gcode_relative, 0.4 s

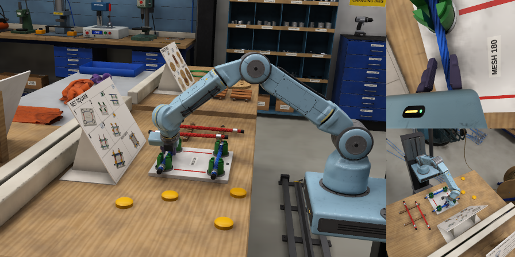R 671 -24 41, 0 -55 -84, -100 0 0, 28. Camera 388 1427 616, 14 -94 -31, -99 -16 4

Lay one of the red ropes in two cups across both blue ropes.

G91 G1 X-5.2 Y-1.5 Z18.3 A0.0 B0.0 C0.0 S32.3
